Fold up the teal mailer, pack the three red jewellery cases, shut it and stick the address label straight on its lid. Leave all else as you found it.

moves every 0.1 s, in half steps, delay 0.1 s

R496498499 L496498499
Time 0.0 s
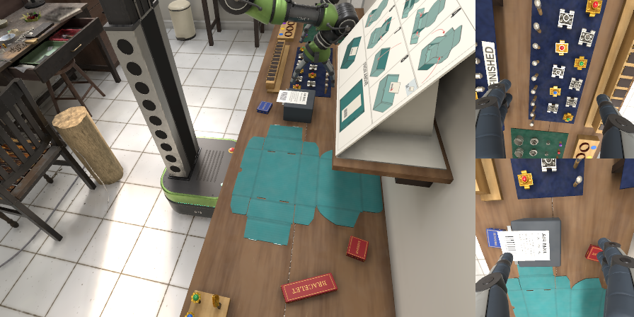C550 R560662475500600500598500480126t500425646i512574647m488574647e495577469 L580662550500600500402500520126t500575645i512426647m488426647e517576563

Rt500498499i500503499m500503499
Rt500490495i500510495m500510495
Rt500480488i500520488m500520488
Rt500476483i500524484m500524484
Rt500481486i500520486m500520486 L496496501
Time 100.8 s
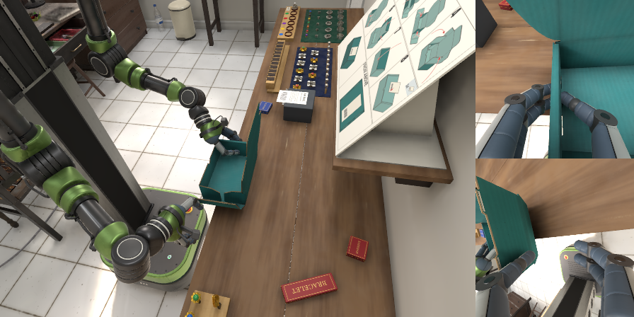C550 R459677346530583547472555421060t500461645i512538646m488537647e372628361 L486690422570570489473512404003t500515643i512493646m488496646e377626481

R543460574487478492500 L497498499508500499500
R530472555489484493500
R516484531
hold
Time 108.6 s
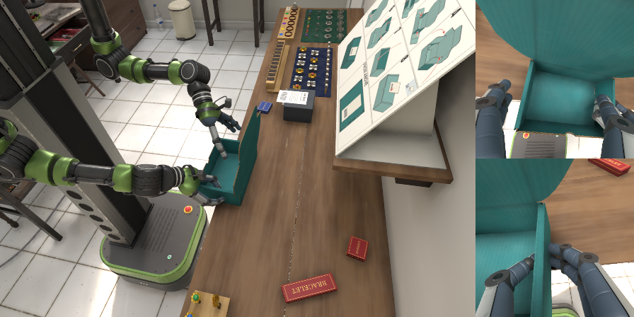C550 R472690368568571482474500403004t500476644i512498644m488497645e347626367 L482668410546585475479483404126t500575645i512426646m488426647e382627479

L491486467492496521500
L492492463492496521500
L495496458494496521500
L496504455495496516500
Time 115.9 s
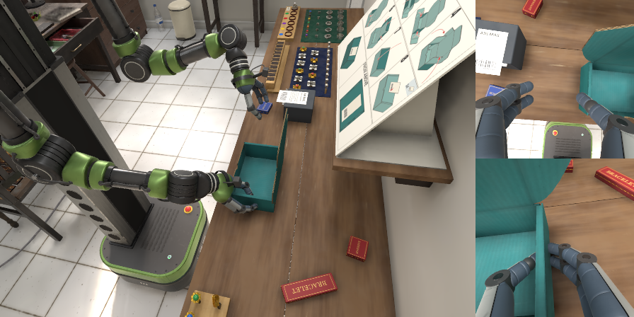C550 R497690361568571481473500404003t500476644i512497645m488497645e371628365 L510659439541591490476500403066t500542645i512459646m488460646e407627471

Rt500518494 B508500500
B520500500
B533500500
Rt500521492i500484490m500484491 L508504498501500502500 B543500500
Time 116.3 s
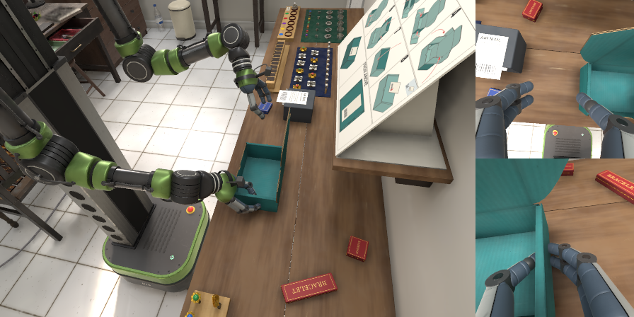C550 R501690360568570481473500404004t500476644i512497645m488497645e375628364 L513659438542590490476500403066t500542645i512459646m488460646e410627471

Rt500520493i500485491m500485492 B547500500
Rt500521492i500484490m500484491 B546500500
Rt500524490i500482488m500482489 B538500500
Rt500526489i500480487m500480488 B526500500
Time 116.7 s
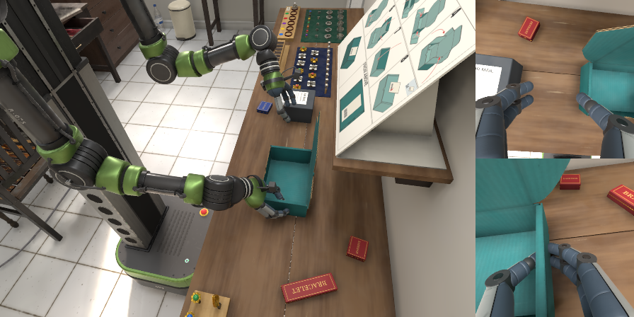C550 R522691355568571481473500404003t500476644i512497645m488497645e394628360 L535660433541591490476500403066t500542645i512459646m488460646e429627466

B512500500
hold
Rt500522492i500483490m500483490
Rt500518494i500486492m500487492
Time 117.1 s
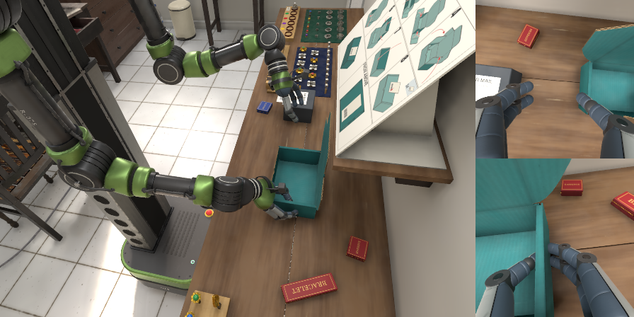C550 R525690354568571481473500404003t500476644i512496645m488497645e400628358 L538659432541591490476500403066t500542645i512459646m488460646e435627464

hold
hold
hold
hold
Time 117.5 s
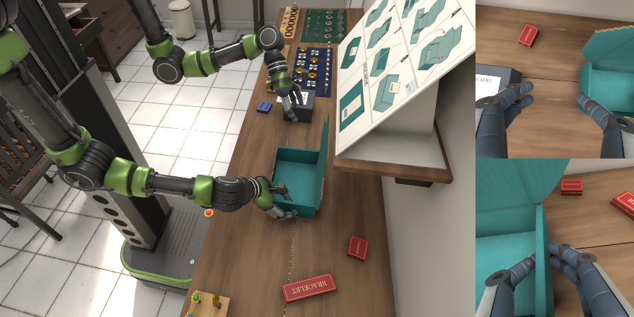C550 R526691354568571481473500404004t500476644i512497645m488497645e400628358 L539660432541591490476500403066t500542645i512459646m488460646e436627464

hold
hold
hold
L500500500
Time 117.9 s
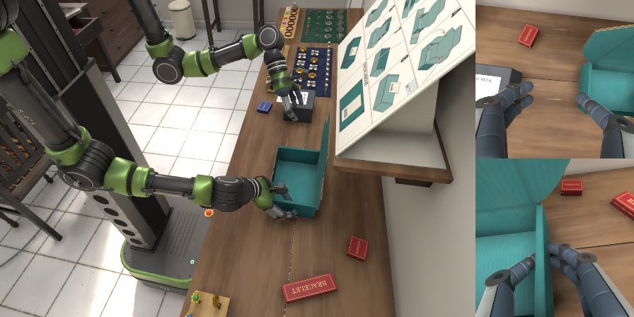C550 R526690354568571481473500404004t500476644i512497645m488497645e400628358 L538659432541591490476500403066t500542645i512459646m488460646e436627464

hold
hold
hold
L496496501
R498496501e498512501 Le504512499
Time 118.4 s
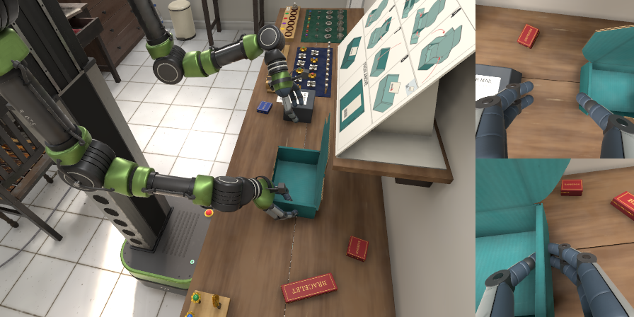C550 R526690354568571481473500404004t500476644i512497645m488497645e400628358 L539659432541591490476500403066t500542645i512459646m488460646e436627464

Re496522501 Le506520500
Re494532500 Le510530499
Re492536501 Le512534498
Re492542501 Le514540498
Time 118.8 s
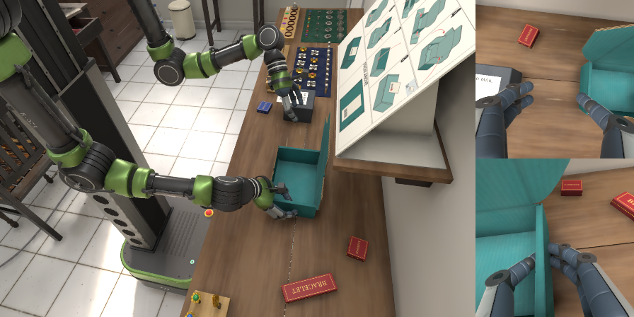C550 R526690354568571481473500404004t500476644i512497645m488497645e400631358 L538659432541591490477500403066t500542645i512459646m488460646e436630464

Re492548501 Le516544499
Re494552500 Le520548498
Re494554500 Le522550497
Re496556501 Le522550497
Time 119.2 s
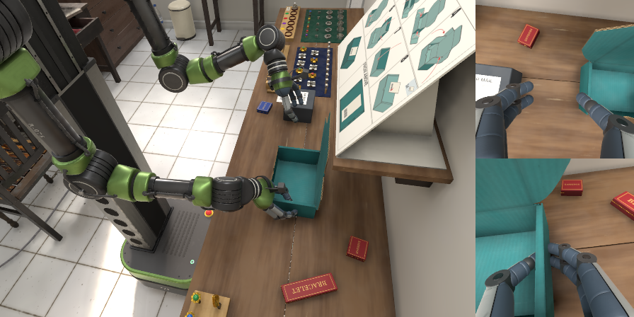C550 R526690354568571481473500404004t500476644i512497645m488497645e398638358 L538659432541591490477500403066t500542645i512459646m488460646e438637464

Re496556501 Le524550496
Re498556501 Le527550498
Re500554500 Le527548498
Re500548500 Le524544496
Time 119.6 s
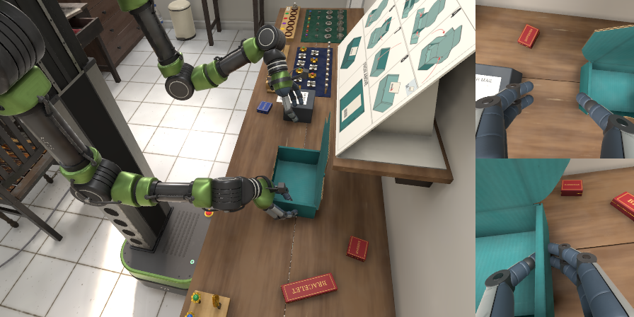C550 R526690354568571481473500404004t500476644i512497645m488497645e397647358 L538659432541591490476500403066t500542645i512459646m488460646e442645464

Re502542499 Le522536497
R497500499e502534499 Le518530498
Re502528499 L497500499e514524498
Le512518498
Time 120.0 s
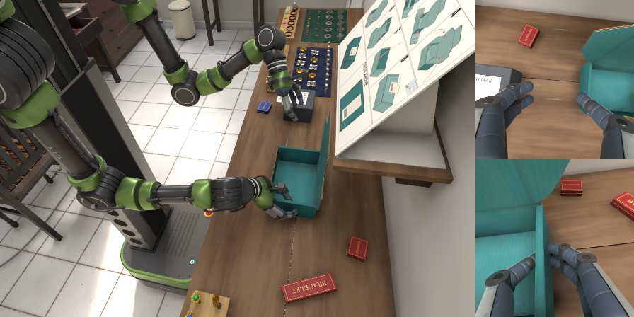C550 R526690354568571481473500404004t500476644i512497645m488497645e397654358 L538659432541591490476500403066t500542645i512459646m488460646e445651463

hold
R498500501 L498500501
hold
hold
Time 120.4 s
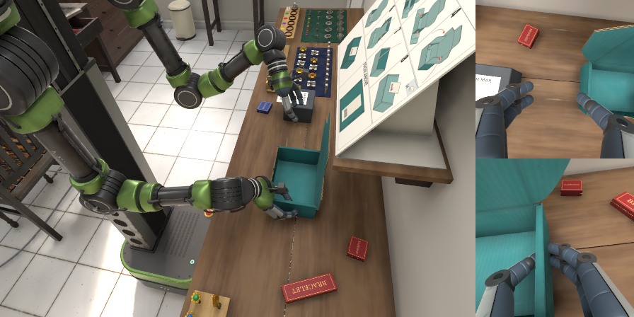C550 R526690354568571481473500404004t500476644i512497645m488497645e397657358 L538659432541591490476500403066t500542645i512459646m488460646e447654463

Rt500510497i500492495m500492496 L519504513501504502500
Rt500501500i500499500m500499500 L545508528501506502500
Rt500499500i500501500m500501500 L583514549502512506500
R500498500t500498500i500503500m500503500 L611518563502516506500
Rt500497500i500504500m500504500 L627520575502518508500
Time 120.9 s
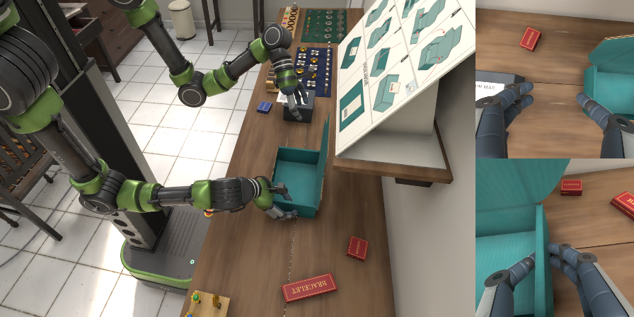C550 R526690354568571481473500404007t500474645i512498646m488498646e397657358 L544661436539591489474500404066t500542645i512459646m488460646e452652464

R498492501t500493500i500511500m500511500 L634522577502520508500
R498472501t500483501i500525501m500525501 L638522565504524507500
R496444499t500477501i500531502m500530501 L641526545504530507500
R493406492501500504500t500477500i500533501m500533501 L628546520504532505500
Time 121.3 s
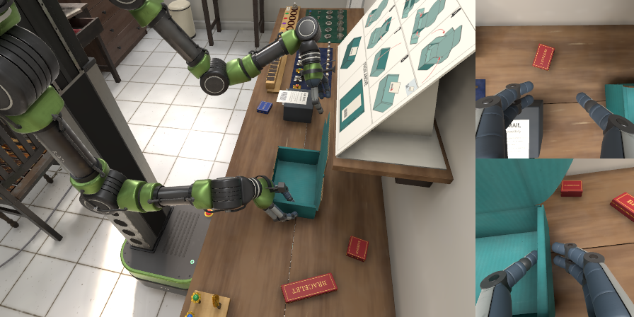C550 R526689354568571481473500404025t500466645i512508645m488509646e397657358 L566665447534593486463500407066t500542645i512459646m488460646e473642468

R487382479503500510500t500487500i500524500m500524500 L607568499504532505500
R472390444507498527500t500497500 L567582491503522503500
R453418406512498544500t500503500 L530580490
R457448373514498556500t500506500i500503500 L506558494
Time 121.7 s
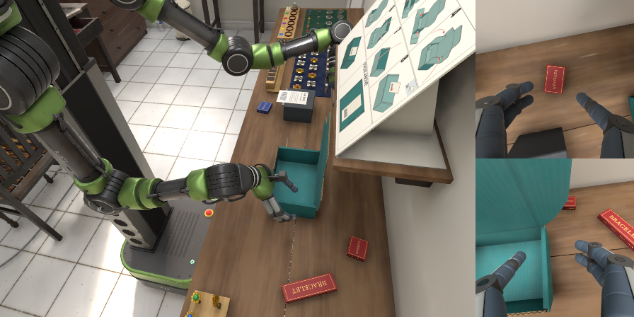C550 R524673351564575482474500404077t500446646i512541647m488541647e402657358 L585674449527595483447499415066t500542645i512459646m488460646e493626470

R476470354515500558500t500506500 L499532496499502498500
R521482355513502546500t500506500m500501500
R563490362509506533500
R594490375506508519500
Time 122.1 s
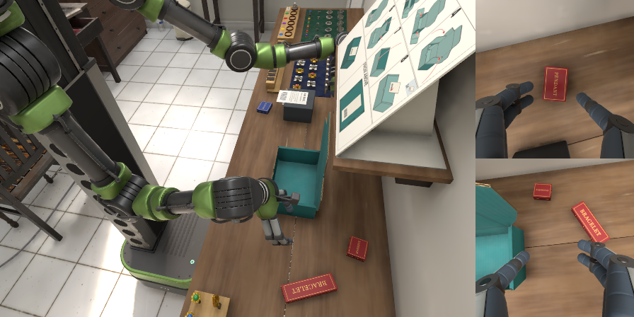C550 R520667330540591489474500403073t500453646i512543647m488543647e420653349 L586682449527595482446500416066t500542645i512459646m488460646e494624469

R610492385504510513500
R620500403503512510500
R628514427503512510500
R624536479501512510500
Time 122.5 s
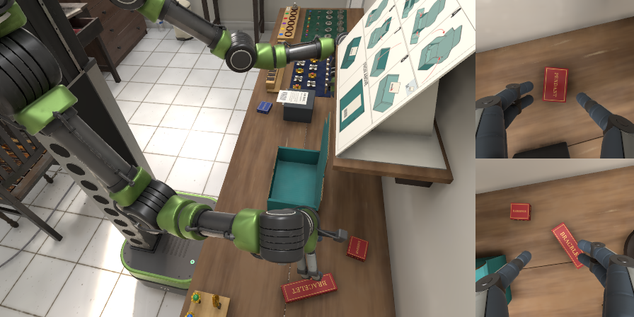C550 R536667311530595491469501405071t500455646i512543647m488543647e441642336 L586682449527595482446500416066t500542645i512459646m488460646e494624469

R614556535501512510500
R604572580501514508500
R595578600502512508500
R579572594502510506500
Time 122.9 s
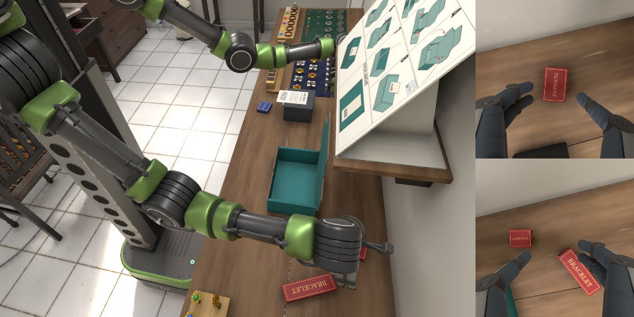C550 R556674311523597491463500407071t500455646i512543647m488543647e457630333 L586682448527595482446500416066t500542645i512459646m488460646e494624469

R561558579501508504500
R536538552501506502500
R517520528
hold
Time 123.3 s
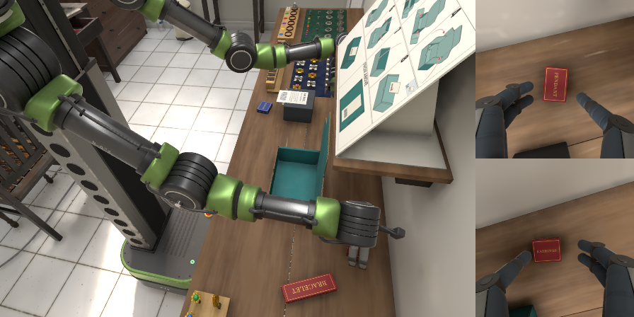C550 R567685324518598491458500409071t500455646i512543647m488543647e466623338 L586682449527595482446500416066t500542645i512459646m488460646e494624469

hold
hold
R496498501
hold
hold
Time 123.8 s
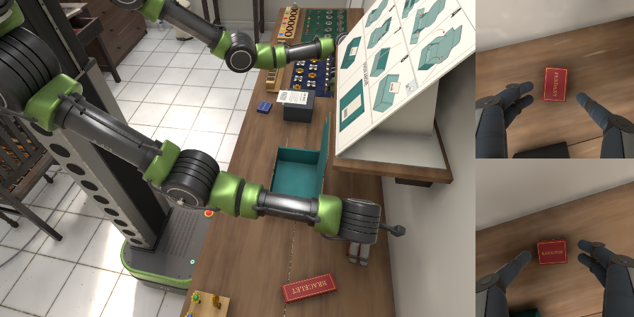C550 R568686325519598491458500409071t500455646i512543647m488543647e467622338 L586682449527595482446500416066t500542645i512459646m488460646e494624469

R501510504 L497514499t500499500
R506520506 L497532499
R506530506 L497546497
R504534505 L499550498502498499500
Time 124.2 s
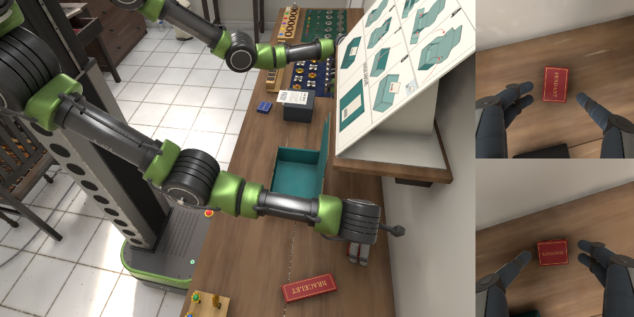C550 R568687326519598491458500409071t500455646i512543647m488543647e467621338 L586684449527595482446500416065t500542645i512459646m488460646e494624469

R501530504 L497544499
R499524503 L497534499
hold
L496508501
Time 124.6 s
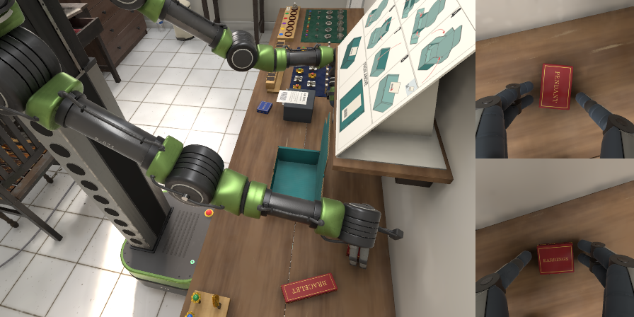C550 R570692326519598491458500409071t500455646i512543647m488543647e470618338 L587692448527595483446500416065t500542645i512459646m488460646e495623469

hold
L496498501
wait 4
R494498500
L496498499
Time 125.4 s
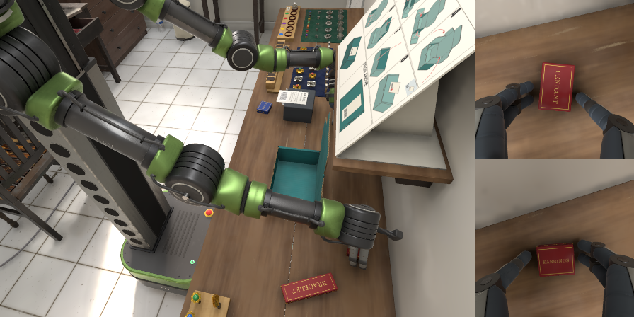C550 R570693326519598491458500409071t500455646i512543647m488543647e470618338 L587693448527595483446500416065t500542645i512459646m488460646e495622469

hold
hold
Rt500504500i500496500m500496500 Lt500496500i500504500m500504500
Rt500512500i500488500m500488500 Lt500488500i500512500m500512500
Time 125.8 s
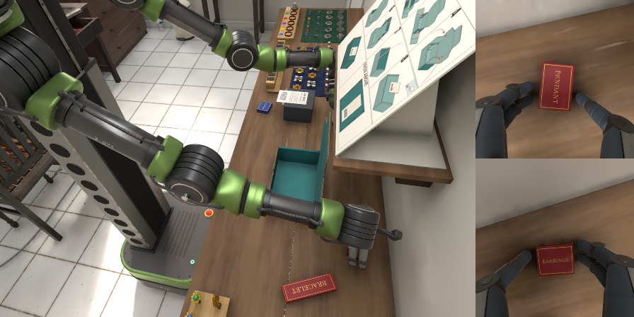C550 R569693326519598491458500409071t500455646i512543647m488543647e470618338 L586693448527595483446500416065t500542645i512459646m488460646e495623469

Rt500512500i500488500 Lt500488500i500512500
Rt500512500i500489500m500488500 Lt500489500i500512500m500512500
Rt500503499i500498499m500498499 Lt500498500i500501500m500501500
R496498501t500507498i500495499m500496499 Lt500494498i500504499m500504499
Rt500512497i500491498m500492498 Lt500488497i500508498m500508498
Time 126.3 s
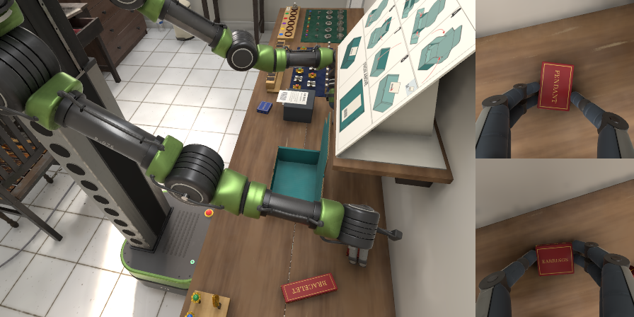C550 R569693326519598491458500409052t500465646i512534647m488534647e470618338 L586693448528595483446501416046t500532646i512469647m488468647e495623469

Ri500490498 Lt500487497i500510498m500509498
Rt500513497i500488498m500489498 Lt500487497i500511498m500511498
Ri500488498
Li500512498
Lm500511498
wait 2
R496480499 L496472499
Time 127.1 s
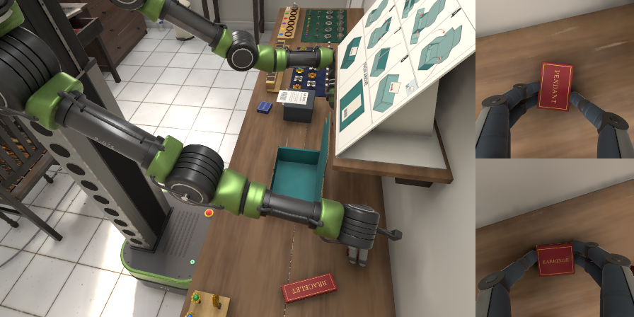C550 R569693326519598491458500409050t500467645i512534646m488534646e470618338 L586693448527595483446500416044t500530645i512469647m488468646e495623469

R492464496 L496440499
R481444485 L497396499
R466436473499498498500 L490370501499498498500
R453438458499496496500 L462374506499490498500
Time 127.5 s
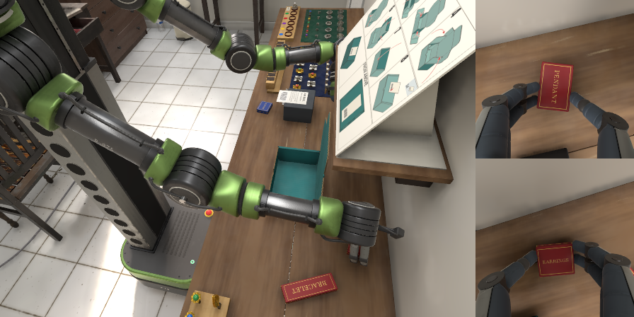C550 R568688325519598491458500409050t500467645i512534646m488534646e468621338 L587683448528595483446500416044t500530645i512469647m488469646e494624469

R448444449498494494500 L428396513497478497500
R446448442498494494500 L391430506497470497500
R444448438498494494500 L364460487497468497500
R441446435498494494500 L348484465499470496500
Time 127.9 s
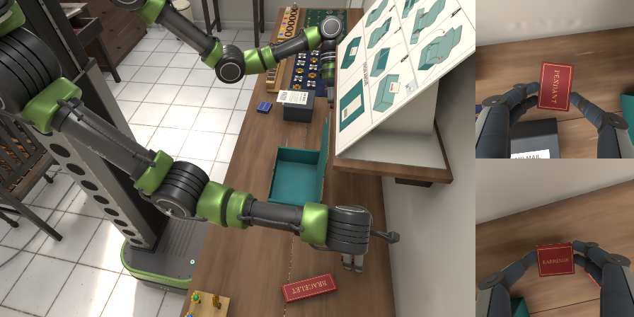C550 R560679317522597491460500408050t500467645i512534646m488534646e460628336 L575667450531594485457500410044t500530645i512469647m488469646e484634469

R439448434498492494500 L344498445499474496500
R431450442498492494500 L349504429497478497500
R425452457498490494500 L357506416497480499500
R417462485498490494500 L384506394498484501500
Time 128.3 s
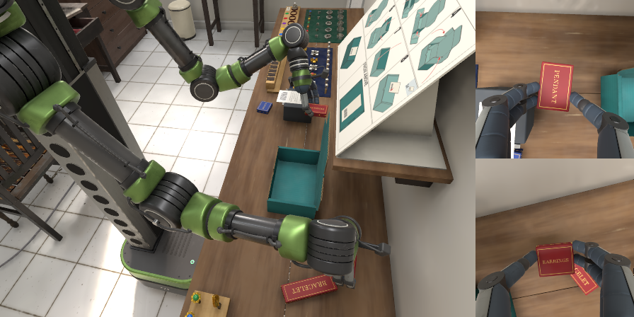C550 R551670307526596491464501407050t500467645i512534646m488534646e454633332 L551666441535593490470501404044t500530645i512469647m488469646e461649466

R414472515496492493500 L415504372
R415486542496492495500 L448504353499494504500
R418494558498492494500 L471504343
R421500567499492496500 L481504338499500504500
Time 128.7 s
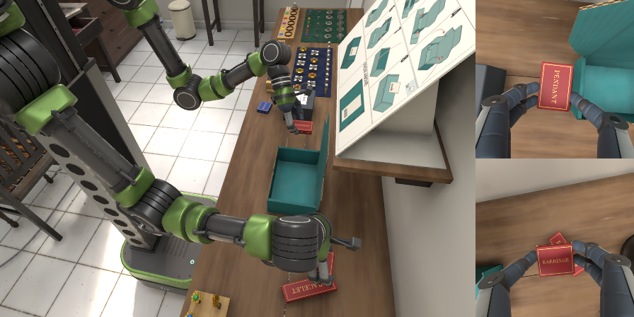C550 R537666309530595490469500405050t500467645i512534646m488534646e443641334 L538667420535593492476500403044t500530645i512469647m488469646e447654461

R424502571499494496500 L486504339499500504500
R424502571499494496500 L490530358499500504500
R424502571498494494500 L496568390
R428502565498494494500 L501598432
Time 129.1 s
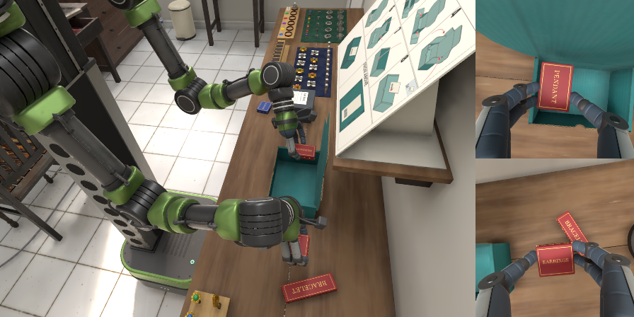C550 R525667320533594491473500404050t500467645i512534646m488534646e432648342 L536670395532594493477500403044t500530645i512469647m488469646e450652453

R437500560499494496500 L505608471
R448500548499494498500 L507598496
R460500538499496498500 L504580505500500500500
R474500523 L502554506
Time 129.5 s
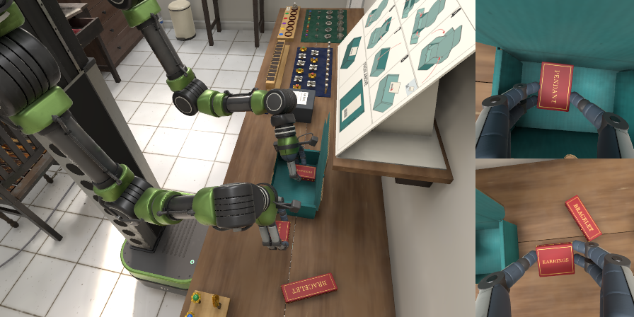C550 R515667329536593491476500403050t500467645i512534646m488534646e421653348 L537687389532594493477500403044t500530645i512469647m488469646e449652451

hold
hold
R497498503
hold
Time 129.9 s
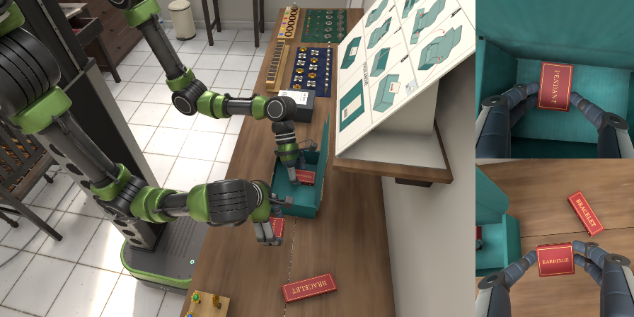C550 R513667331536593491476500403050t500467645i512534646m488534646e417654350 L537692389532595493477500403044t500530645i512469647m488469646e448652452

hold
hold
hold
R501500502
L501500502
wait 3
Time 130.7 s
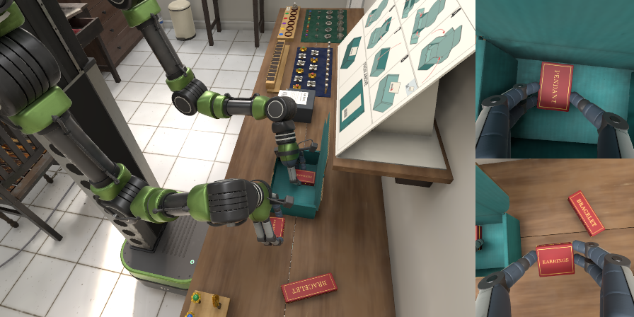C550 R513667332536593491476500403050t500467645i512534646m488534646e417654350 L537692389532595493477500403044t500530645i512469647m488469646e448652452

Lt500489497i500510497m500510498
Lt500495499i500505499m500504499
Lt500501500i500499500m500499500
L498496501t500502500i500498500m500498500
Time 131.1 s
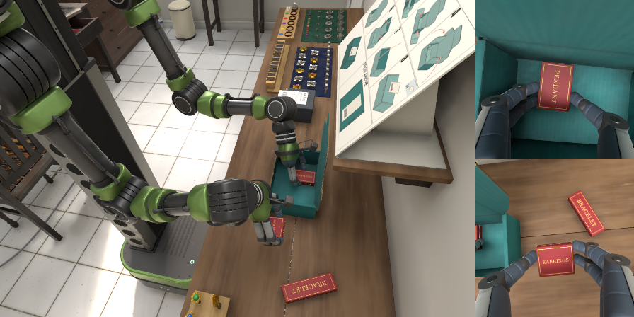C550 R513667332536593491476500403050t500467645i512534646m488534646e417654350 L537692390532595493477500403045t500531645i512469647m488468646e448652452

Lt500503500i500497500m500497500
Lt500503500i500496500m500496500
Lt500503500
Lt500503500m500499500
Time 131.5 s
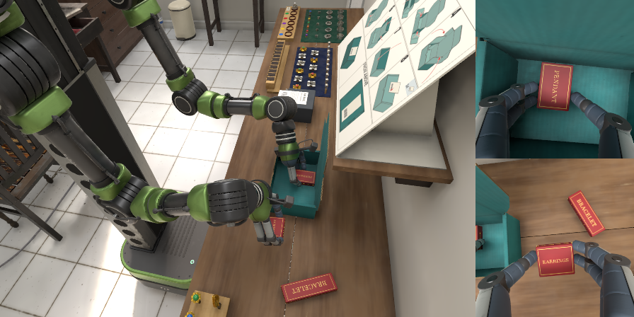C550 R513667332536593491476500403050t500467645i512534646m488534646e417654350 L537692389532595493477500403052t500534645i512465647m488465646e448652452

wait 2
L499498503
L499486503
L499468503
L498438501
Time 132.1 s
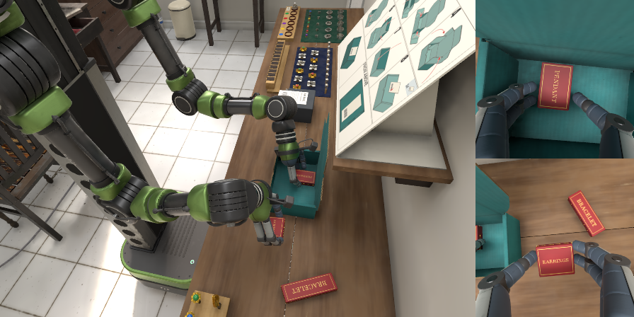C550 R513667332536593491476500403050t500467645i512534646m488534646e417654350 L537691390532595493477500403055t500537645i512464647m488464646e448652452

L498412501
L498396501
R499498503 L499388503
R504498518501500502500 L498410513
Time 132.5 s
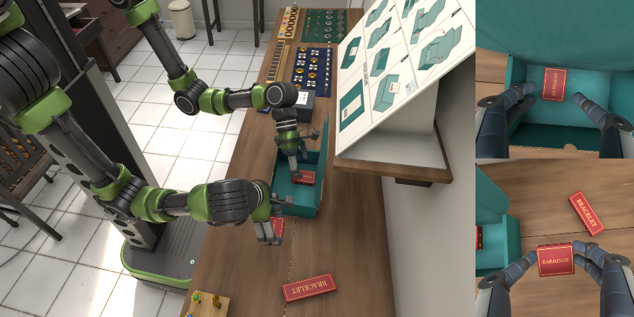C550 R513667332536593491476500403050t500467645i512534646m488534646e417654350 L537677390532594493477500403055t500537645i512464647m488464646e451651451

R509498541501500504500 L497444530
R519500578502500508500 L497474556499500498500
R525500612502500512500 L496488579
R531500637502500514500 L495492596
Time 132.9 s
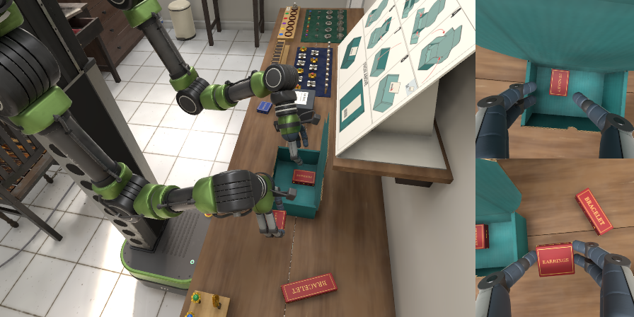C550 R515667339534594492476500403050t500467645i512534646m488534646e418654351 L537668395532594493477500403055t500537645i512464647m488464646e453651451

R533502647502500514500 L496492604499500498500
R534504651504500513500 L496492606499500496500
R533508649505500515500 L494492607
R528536626504500513500 L494492605499500496500
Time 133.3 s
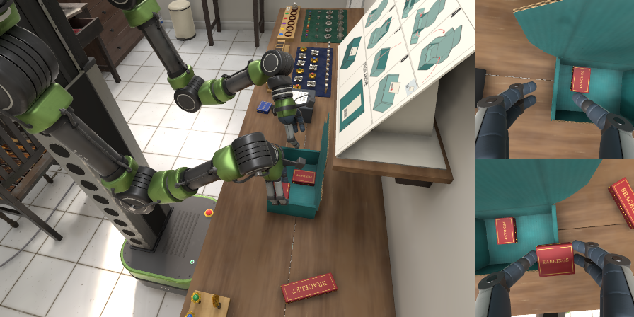C550 R521668362526596493476499403050t500467645i512534646m488534646e424653355 L537667411534594492477500403055t500537645i512464647m488464646e449653457

R521574590503498510500 L494492605
R510600549 L495494596501500496500
R502608518503500501500 L496494585
R496594501 L497494568
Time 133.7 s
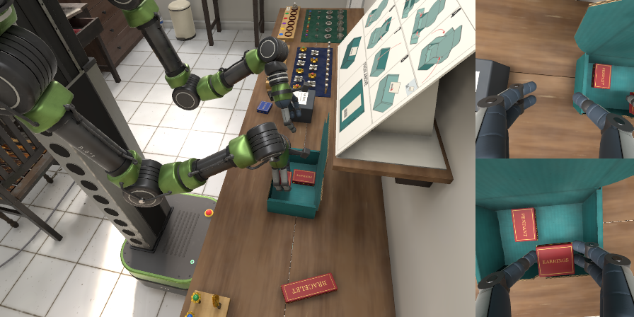C550 R524680377520598494477499403050t500467645i512534646m488534646e427652360 L536666428536593491477499403055t500537645i512464647m488464646e445654462

R497576497 L496496552
R497548497 L496498535
R497526499
R497510499
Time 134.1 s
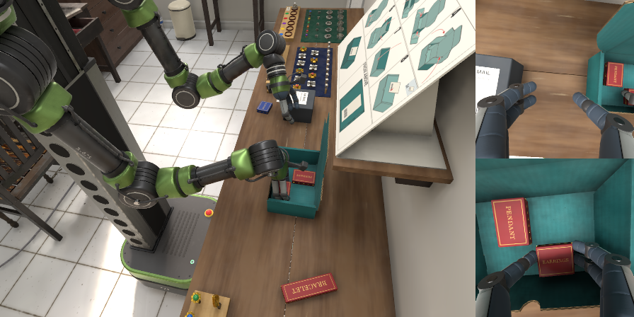C550 R524692377520598495476500403050t500467645i512534646m488534646e424653360 L536665436536593491477500403055t500537645i512464647m488464646e444654464

hold
Rt500512498i500487497
hold
hold
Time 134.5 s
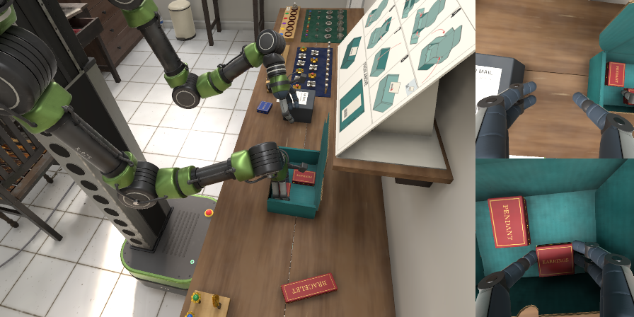C550 R524692377520598495476500403050t500466645i512534646m488534646e423653359 L536665437536593491477500403055t500537645i512464647m488464646e444654464

hold
L497498499
R497498499
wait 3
Rt500508499i500492499m500493499
Rt500502500i500498500m500498500
Rt500499500i500501500m500501500
Rt500498500i500502500m500503500
Rt500497500i500503500m500504500
